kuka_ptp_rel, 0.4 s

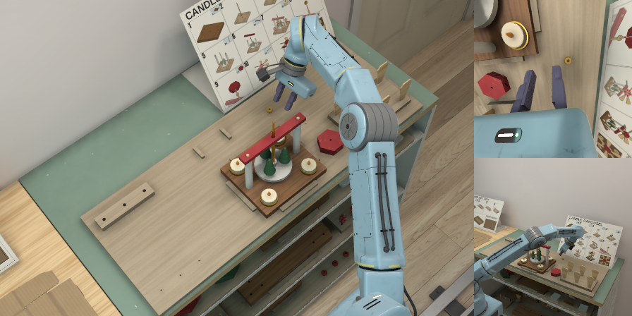R joints 42 55 29 53 -32 104 30, 637 -250 93, 0 45 -89, 100 8 4, 28. Torso joints 451. Base. Camera -111 452 1400, 44 -32 -84, -65 -76 -5

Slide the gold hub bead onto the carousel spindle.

PTP_REL {A1 -4.70, A2 8.04, A3 -2.14, A4 -14.15, A5 -1.62, A6 8.15, A7 1.22}
